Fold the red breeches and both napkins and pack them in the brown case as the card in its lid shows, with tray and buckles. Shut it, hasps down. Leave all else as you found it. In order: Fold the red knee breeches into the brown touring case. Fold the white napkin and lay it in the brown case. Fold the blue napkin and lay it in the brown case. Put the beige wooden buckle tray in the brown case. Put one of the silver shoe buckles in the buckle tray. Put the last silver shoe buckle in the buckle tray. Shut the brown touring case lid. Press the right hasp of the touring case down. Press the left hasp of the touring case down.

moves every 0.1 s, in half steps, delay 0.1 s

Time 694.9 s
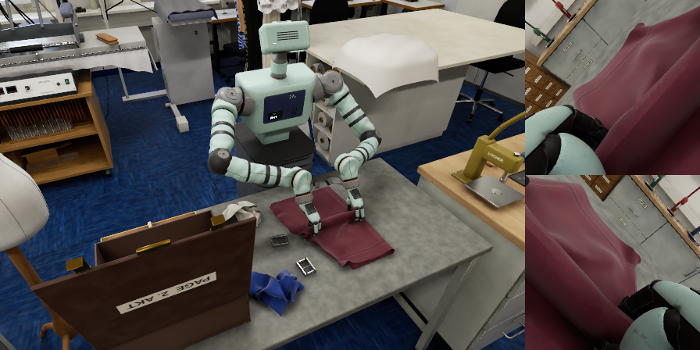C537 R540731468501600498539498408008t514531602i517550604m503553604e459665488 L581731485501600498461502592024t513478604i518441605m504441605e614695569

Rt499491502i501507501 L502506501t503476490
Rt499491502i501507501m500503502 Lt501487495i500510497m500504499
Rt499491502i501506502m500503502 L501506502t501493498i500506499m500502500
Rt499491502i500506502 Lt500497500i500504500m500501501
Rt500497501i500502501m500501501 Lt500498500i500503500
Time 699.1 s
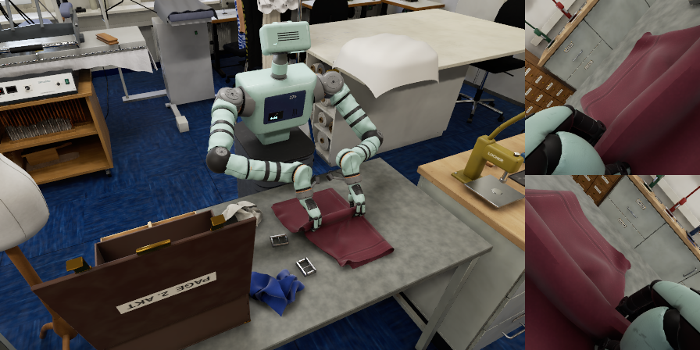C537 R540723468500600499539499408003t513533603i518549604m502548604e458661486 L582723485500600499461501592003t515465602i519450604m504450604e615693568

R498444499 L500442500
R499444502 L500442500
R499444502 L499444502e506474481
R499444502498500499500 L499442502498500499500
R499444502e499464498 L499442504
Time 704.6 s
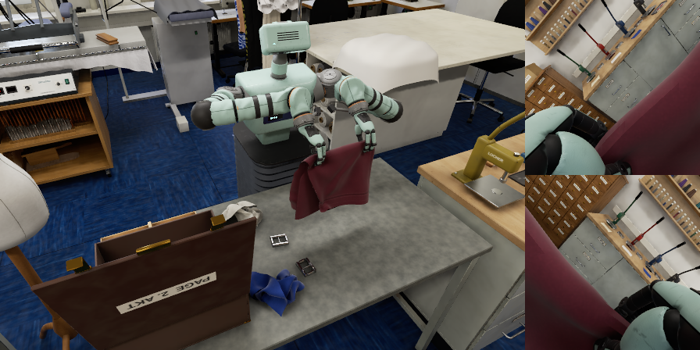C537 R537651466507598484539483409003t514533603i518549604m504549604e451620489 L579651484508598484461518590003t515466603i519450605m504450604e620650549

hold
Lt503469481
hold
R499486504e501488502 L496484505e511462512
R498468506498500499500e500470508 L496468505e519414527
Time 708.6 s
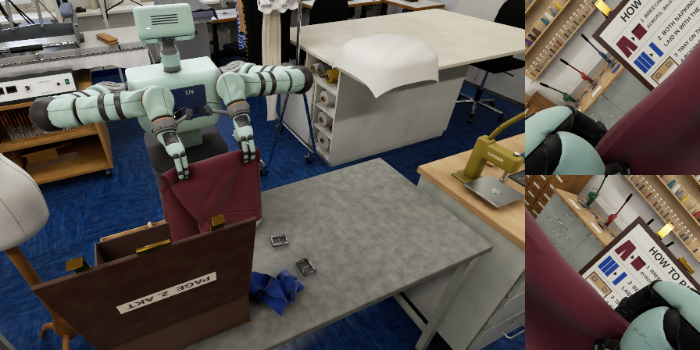C537 R441631425507598484540482410003t514533603i518549604m504549604e357599453 L482631443508598484460518590003t514466603i519450605m504450604e527606522

B500476500
B500484500
B500492500
hold
hold
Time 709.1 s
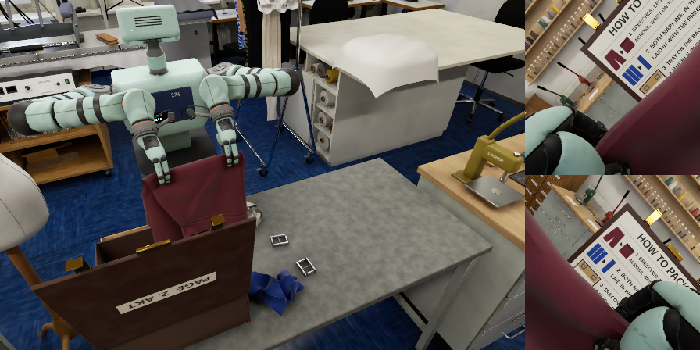C537 R432631421507598484540482410003t514533603i518549604m504549604e346599448 L473631439508598484460518590003t514466603i519450605m504450604e516606517

hold
hold
hold
hold
E497498
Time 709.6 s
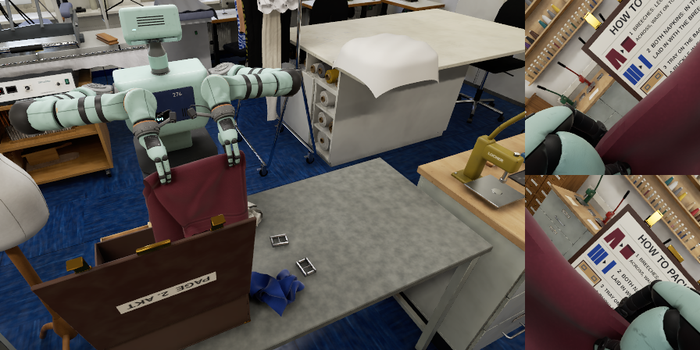C537 R433631421507598484540482410003t514533603i518549604m504549604e345599448 L474631439508598484460518590003t514466603i519450605m504450604e516606517

E481491
E461481
E452476
E463481
hold
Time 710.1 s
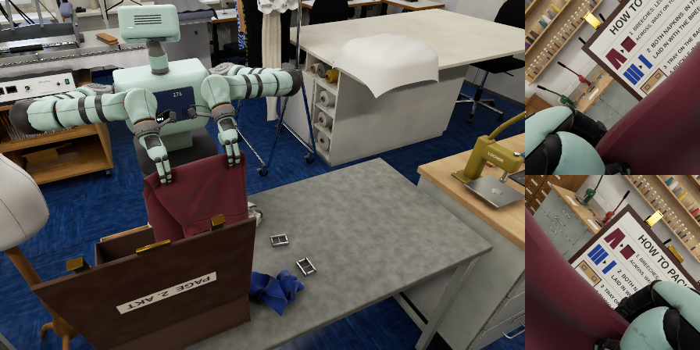C537 R433631421507598484540482410003t514533603i518549604m504549604e345599448 L474631439508598484460518590003t514466603i519450605m504450604e516606517

hold
hold
hold
hold
hold
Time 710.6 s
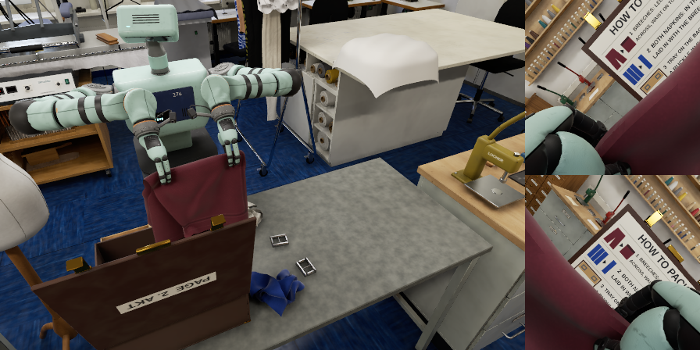C537 R433631421507598484540482410003t514533603i518549604m504549604e345599448 L474631439508598484460518590003t514466603i519450605m504450604e516606517

hold
hold
hold
hold
hold
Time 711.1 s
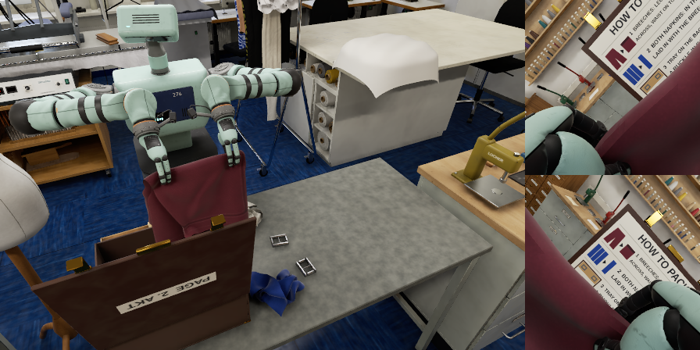C537 R433631421507598484540482410003t514533603i518549604m504549604e345599448 L474631439508598484460518590003t514466603i519450605m504450604e516606517

hold
hold
hold
hold
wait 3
R492496497 L492496497
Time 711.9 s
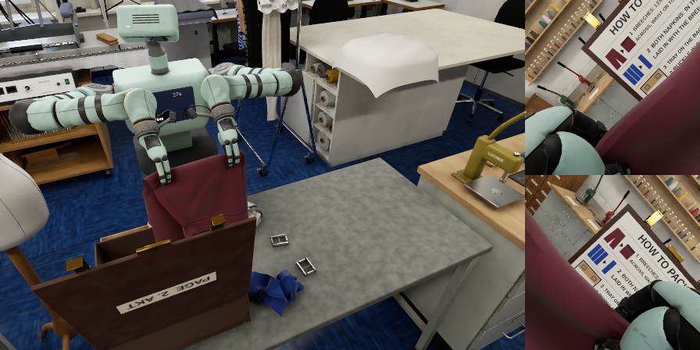C537 R433631421507598484540482410003t514533603i518549604m504549604e345599448 L474631439508598484460518590003t514466603i519450605m504450604e516606517

R483496488498500500500 L483496488
R474496479 L474496479498500500500
R467496472498500498500 L469496473496500498500
R463498466496500498500 L465496464496500498500
R462496462 L462496460496502500500
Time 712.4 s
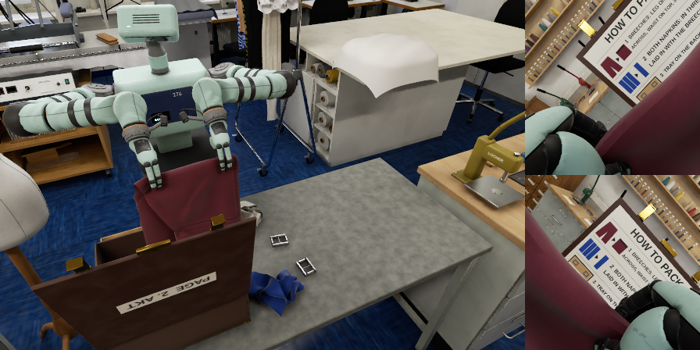C537 R427631415508598483540481410003t514533603i518549604m504549604e340601448 L468631433508598483460519590003t514466603i519450605m504450604e511606512

R462496460496502500500t504532481 L464496460496502500500
R466496460496502500500 L468496461496500498500
R470496461496500498500 L470496461494500497500
R474496461496500498500 L474496463494502499500
R478496464496502500500 L480496464494502499500
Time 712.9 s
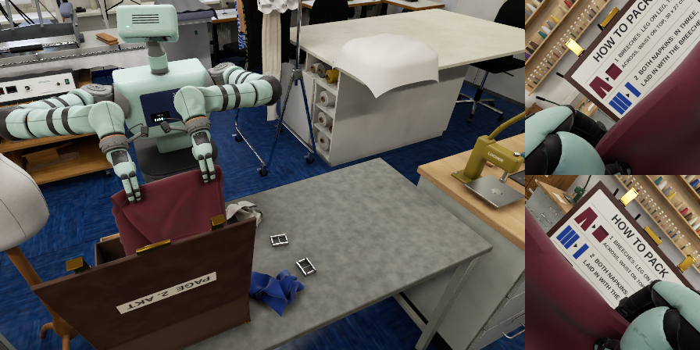C537 R417631403509597480539478411003t514533603i518549605m504549604e332604449 L459631421510598480461522590003t514466603i519450605m504450604e500607503

R481496466496502500500 L484496464
R485496466496500498500 L488496465494500499500
R489496467496500498500 L489496467
R493494469494502497500 L493496469496500498500
R497496470 L497496470494502497500
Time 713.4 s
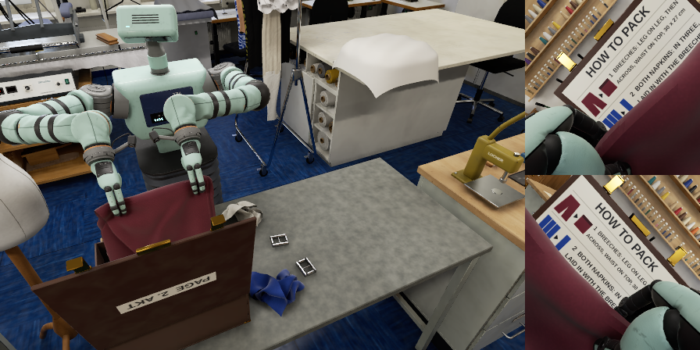C537 R413631392510597477538475411003t514533603i518549605m504549604e330607449 L454632410510597478462525589003t514466603i519450605m504450604e490609498

R503496472496500500500 L503496472494502499500
R507498473494500499500 L509498473494500499500
R511504471494500497500 L513504469494500497500
R515512467494500497500 L516510465494500497500
R518520464 L518518464494500499500
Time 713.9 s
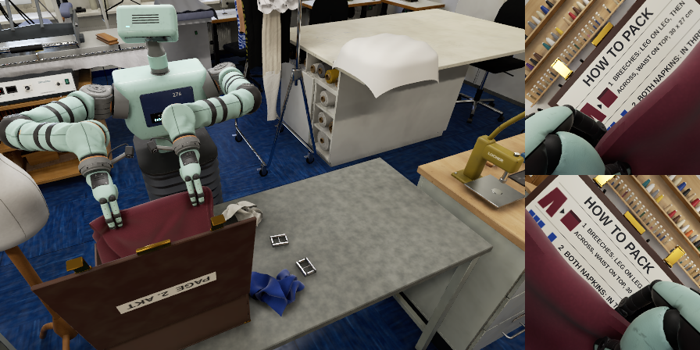C537 R414633383512596473537471412003t514534603i518549605m504549604e333609448 L456633400512596474463529588003t514466603i519450605m504450604e484610495

R518524464496500500500 L520524464494500499500
R518528466494500497500 L519528468494500497500
R517530472494500497500 L517532472494500497500
R512530479494500499500 L514532479
R509530487494500499500 L511532487494500499500
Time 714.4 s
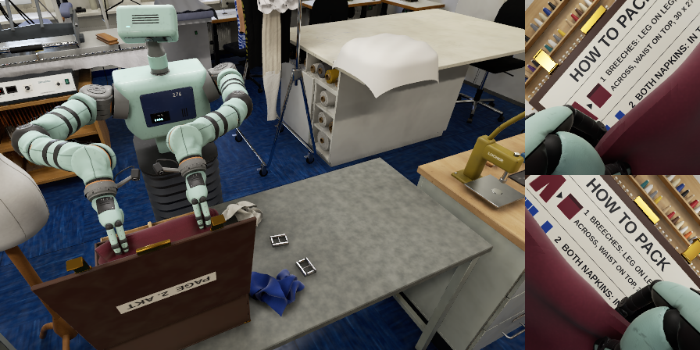C537 R419641372513595470537468413003t514534603i518549605m504549604e341615445 L460641390513595471463532587003t514466603i518450605m504450604e477615492

R507532493 L507534493
R507536495 L504536496
R504538496 L504538498
R504542498e510518499 L506540499
R502542498 L504544498
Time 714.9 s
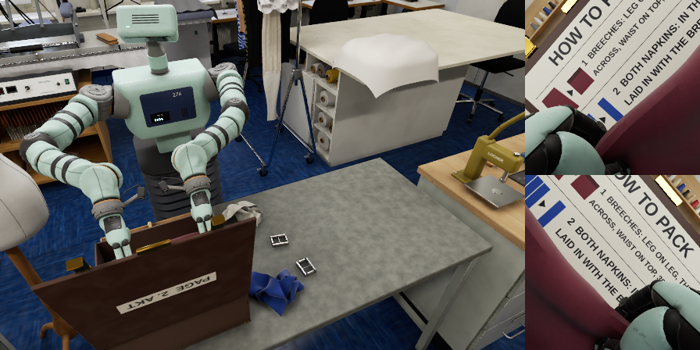C537 R421653369513594469537466413003t514534603i518549605m504549604e344622445 L462652386513594469463534587003t514466603i518450605m504450604e474621492

R502544498 L502544500
R502546500 L504546502
R502544502 L504544504
R502542502 L501542506
R502542504 L501542508
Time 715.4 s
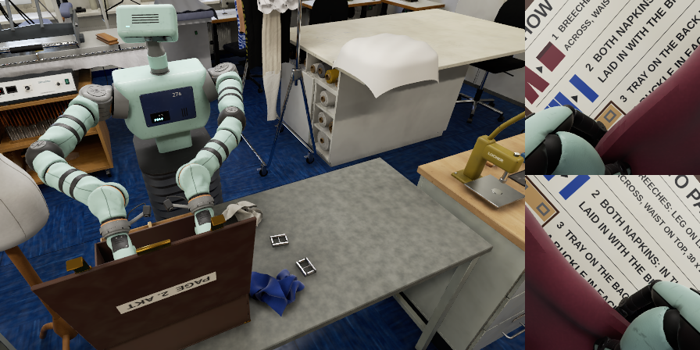C537 R421666368513594469537466413003t514534603i518549605m504549604e345628445 L462666385513594469463534587003t514466603i518450605m504450604e471627491

R499542510 L499542510
R497542514 L499542514
R497538514 L496540518
R494536518 L496538520e506516503
R492534523502500500500 L493532525502500500500
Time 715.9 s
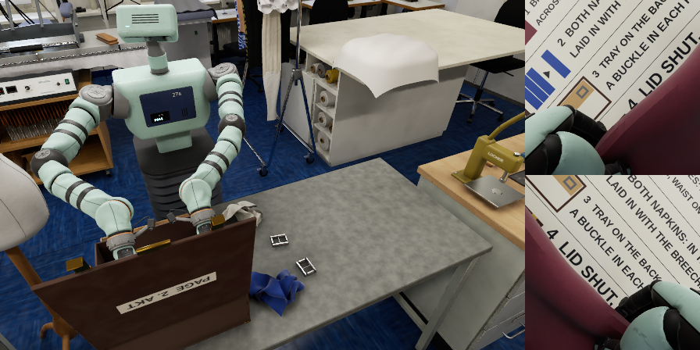C537 R420679370513594468537466413003t514534603i518549605m504549604e345635446 L461679387513594468463534587003t514466603i518450605m504450604e470634492

R491530527504500500500e490512503 L493528529504500500500
R491526529e490508503 L491526531504500502500
R491520529502500502500 L491520531504500502500
R492512523 L493512525
R494508518502500500500 L496506520
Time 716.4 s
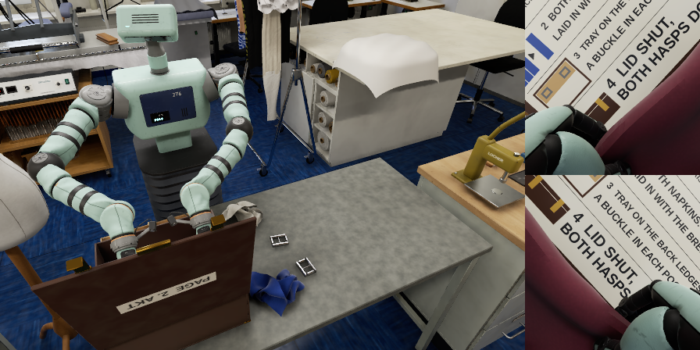C537 R418687376512595471537468413003t514534603i518549605m504549604e340639447 L459687394512595471463531587003t514466603i518450605m504450604e476638494

R497502512 L499502512
hold
hold
hold
hold
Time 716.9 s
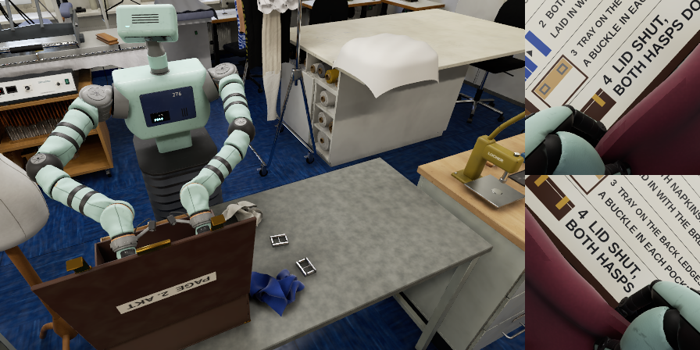C537 R417688378512595471537469412003t514534603i518549605m504549604e339640447 L458688395512595471463531588003t514466603i518450605m504450604e478639494

hold
R504494504 L501494506
hold
hold
L502496504
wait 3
R497500510 L499500510502500500500
R494504516502500502500 L496504516
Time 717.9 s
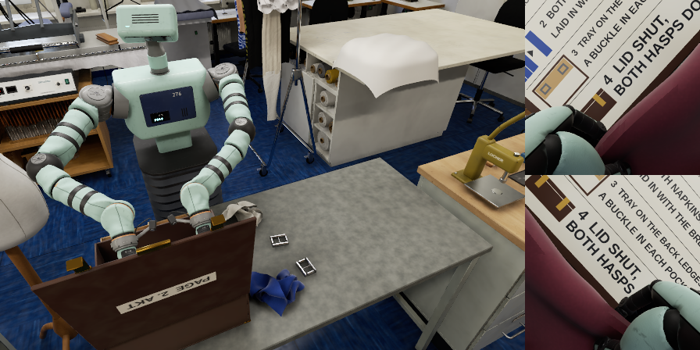C537 R417688378512595471537469412003t514534603i518549605m504549604e339640447 L458688395512595471463531588003t514466603i518450605m504450604e478639494

R492510521504500502500 L494508523502500502500
R491514529504500502500 L493514529504500502500
R488516535504500502500 L490518535504500502500
R486520537504500502500 L488520539504500502500
R486522539506500503500 L486522541506502503500
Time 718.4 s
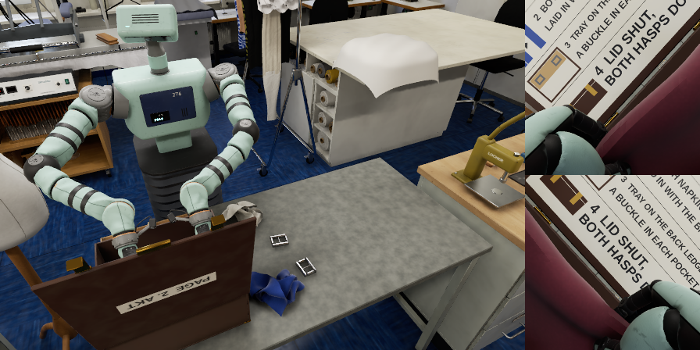C537 R415692384511596474537472412003t514534603i518549605m504549604e335641449 L456692401511596474463528588003t514466603i518450605m504450604e482642496

R484524539506500503500 L486524539506502503500
R484524539508500503500 L488524539508500503500
R486522539510500503500 L488522539510500503500e508510505
R486522537510500505500 L488522539510500505500e508508505
R486524537510500505500 L488524537510500505500e506512505
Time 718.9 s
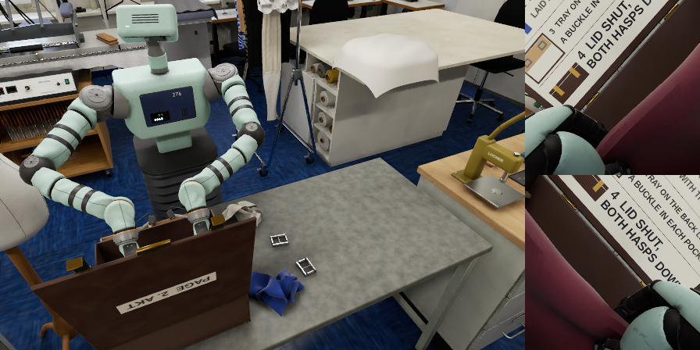C537 R410700394508598480538478410003t514533603i518549605m504549604e330644451 L452700412508598480463522590003t514466603i518450605m504450604e486646499

R486522539512500505500e492498501 L486522537512500505500
R486522539512500505500 L486522539512500505500
R486520537512500505500 L488520539512500505500
R486518537514500505500 L488520539514500505500
R486516535514500505500 L488516535514498505500
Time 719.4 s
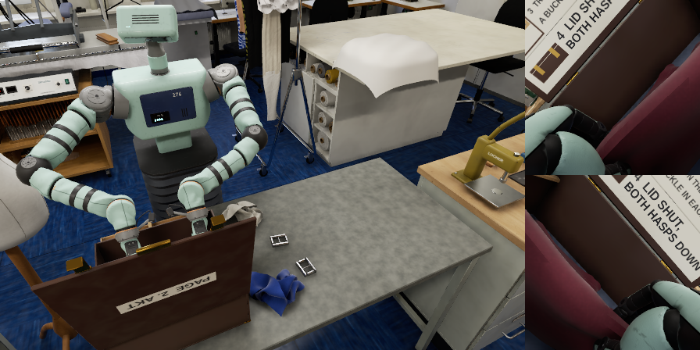C537 R406707404504599490538490408003t514533603i518549605m504549604e327645452 L448707422504599490462510592003t514466603i518450605m504450604e488650501

R489514531512500505500 L489512531512500505500t504468481
R491510525508500505500m500488495 L492508523510500503500
R496504518506500503500 L496504518506500503500
R497500510 L499500512i498523488
Rt504533480
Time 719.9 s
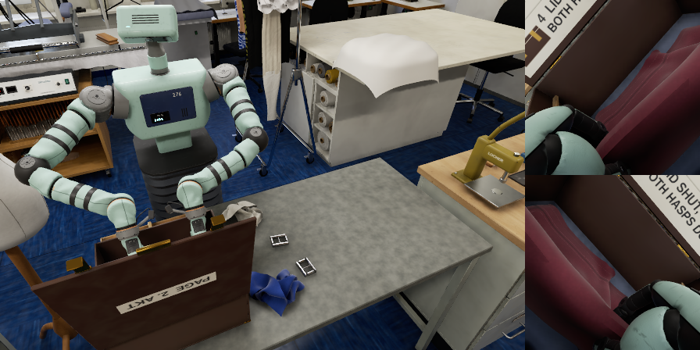C537 R403712411500600500539500408003t514533603i518548604m505548605e325645453 L445711429500600500462500592003t514466603i518450605m504451604e489652502

Rm499488494
hold
hold
Ri498477488
L502498502
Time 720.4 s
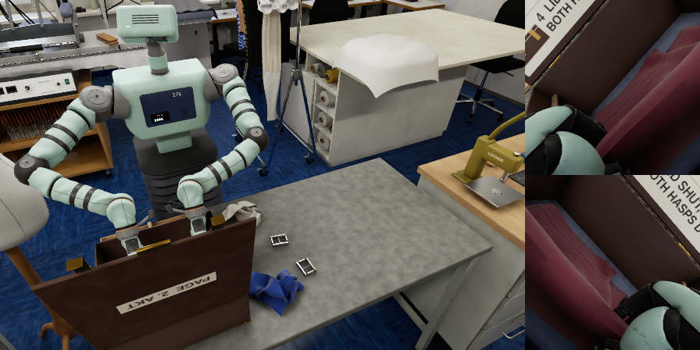C537 R403712412500600500539500408002t514533603i518548604m502548604e325645453 L445712429500600500462500592003t514466603i518450605m503451604e489652502

Rt503526487i499484493m502494497 Lt502475487i499517493m500506498
Rt500501499i500505500m501511501 Lt500501499i500497500m500490501
Rt499474501i499525501m501525501 Lt499527502i500477501m500480502
Rt498467501i499529501m501523501 Lt499534501i501472500m500475501
R502496504t499467500i498526499m501520500 Lt499533500i501475499m500480500
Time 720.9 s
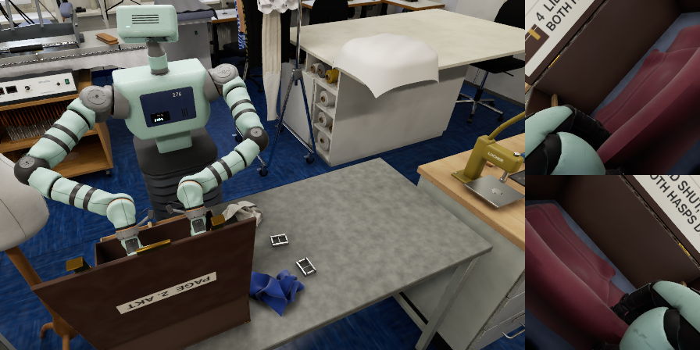C537 R403712412500600500539500408028t513522605i519562606m503564606e325645453 L445712429500600500462500592028t513478605i517438606m503437606e489652502

Rt500484499i499511499 Lt500516499i500489499
Rt500496499i499502499 Lt500505500i500498500
Lt500499500
Rt500501500i500499500
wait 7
R502488502 L500488502
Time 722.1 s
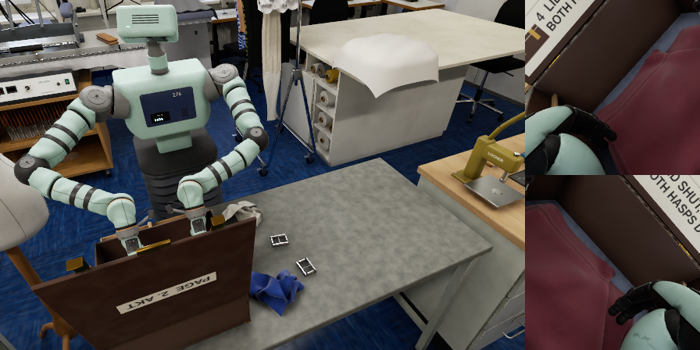C537 R403712412500600500539500408065t513500604i518578605m504578606e325645453 L445712429500600500462500592065t513499605i518422605m503422605e489652502

R502476502 L500478502
R502464502 L502466502
R502454504 L500454504500498500500e505472492
R502444504 L500442504
R500438504 L502436504
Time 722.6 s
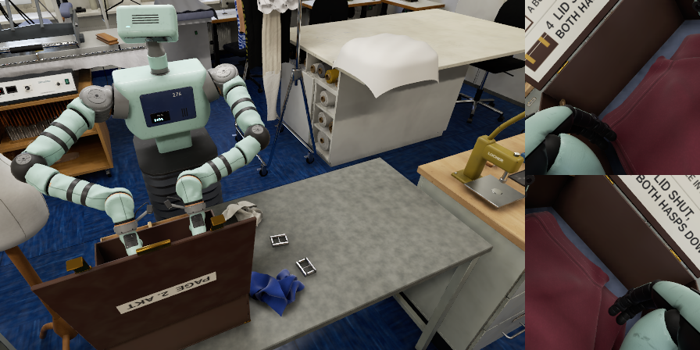C537 R403705412500600500539500408065t513500604i518578605m504578606e324641452 L444705429500600500461500592065t513499605i518422605m503422605e490648501

R498434504 L499434506
R497432506 L499432508
R497436508e492458497 L501436510
R497442510 L501442510
R495450512 L505454515
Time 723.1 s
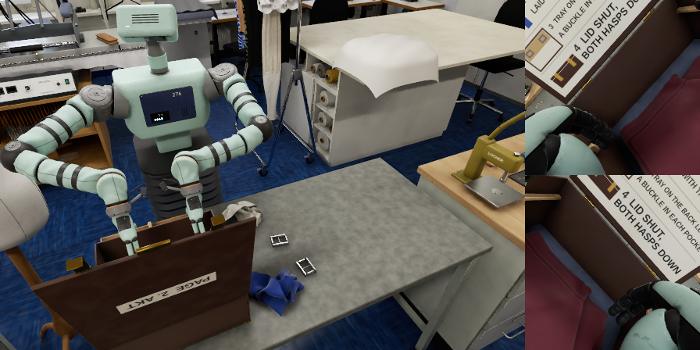C537 R402688413500600500539500408065t513500604i518578605m504578606e321631451 L444688430500600500461500592065t513499604i518422605m503422605e493640500

R493456513 L510460519
R490460517 L518464524
R490462521 L527468529
R488464523 L537470536
R483466526 L544472541
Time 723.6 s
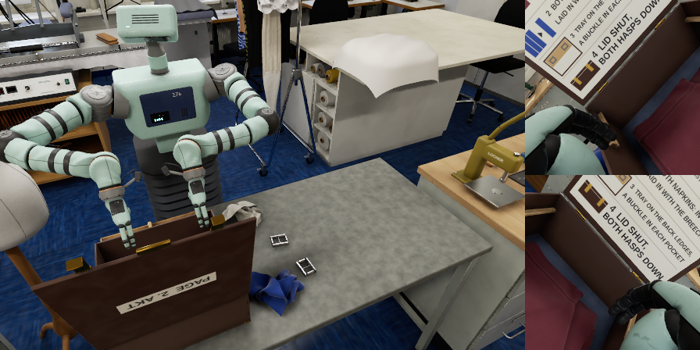C537 R400676416500600500539500408065t513500604i518578605m504578606e317623453 L448677435500600499461500592065t513499604i518422605m503422605e500634502

R483470528 L549476547
R481474530 L553480552
R481480530 L553484548
R483486528 L550490543
R488492521 L539494534
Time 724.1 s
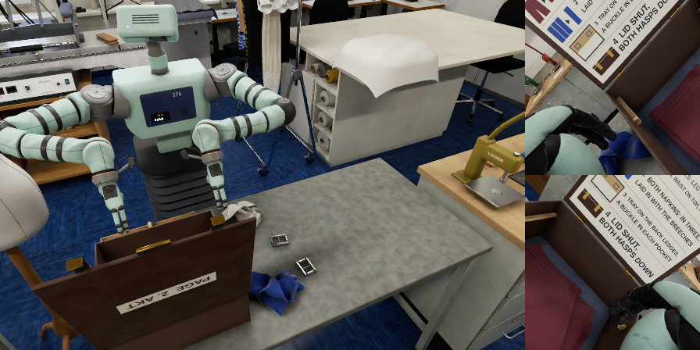C537 R394669424500600499538499408065t513500604i518578605m504578606e311618457 L461672448500600499461501592065t513499604i518422605m503422605e514630513

R490494515 L528496525
R495496510 L515498514
hold
hold
hold
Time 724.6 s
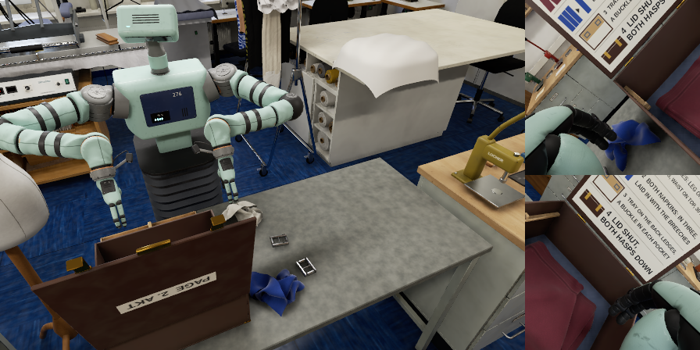C537 R392669427500600500538500408065t513500604i518578605m504578606e309617458 L468671453500600500461500592065t513499604i518422605m503422605e519630519

hold
hold
B500502500
B499508500
B498516500
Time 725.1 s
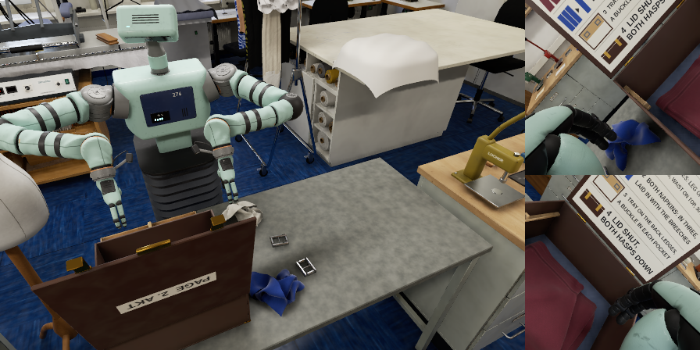C537 R392669427500600500539500408065t513500604i518578605m504578606e309617458 L468671453500600500461500592065t513499604i518422605m503422605e520629519

L507498507500500500500 B498525499
B498533499
L509498507 B497540499
B496547499
B495554499
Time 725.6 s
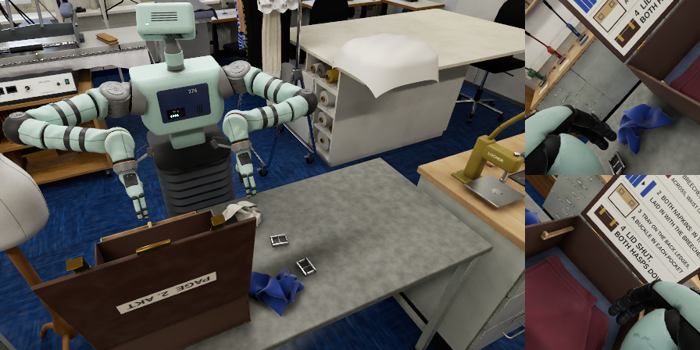C537 R408669435500600500538500408065t513500604i518578605m504578606e323617465 L484671461500600500461500592065t513499604i518422605m503422605e533629526

B495559499
B494562499
B494565499
B494567499
B494568499
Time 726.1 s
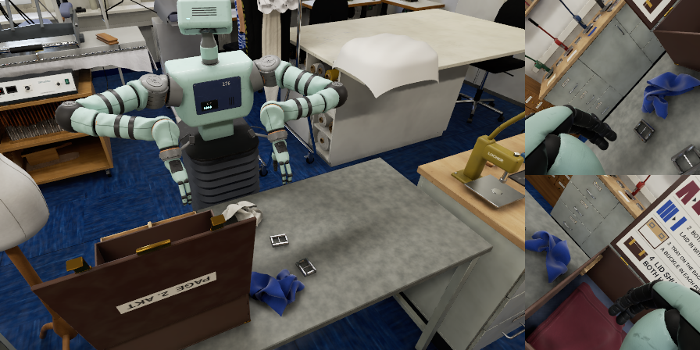C537 R438669452500600500538500407065t513500604i518578605m504578606e352617482 L513671477500600500462500592065t513499604i518422605m503422605e562629541

B494568499
B495566499
B495564499
B495560498
B495555498
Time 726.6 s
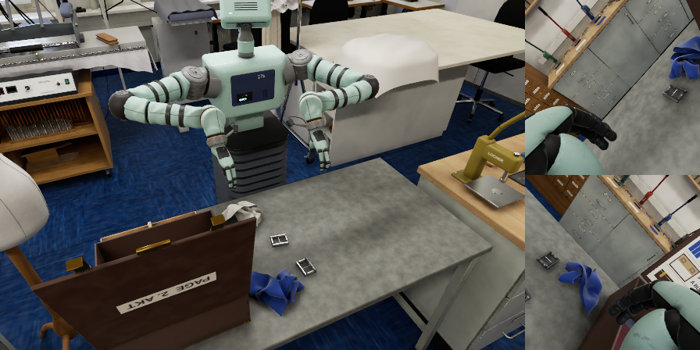C537 R470669469500600500537500407065t513500604i518578605m504578606e384617499 L546671494500600500462500593065t513499604i518422605m503422605e595629558

B495550499
B496543500
B497536500
B498528499
B498520499
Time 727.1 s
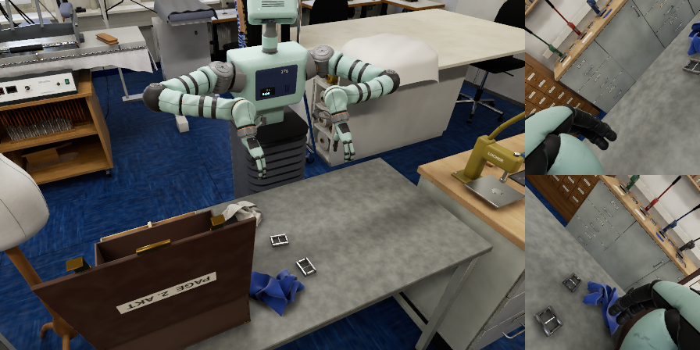C537 R492668480500600500537500407065t513500604i518578605m504578606e407617512 L568671506500600500463500593065t513499604i518422605m503422605e618629569

B499511500
hold
hold
hold
hold
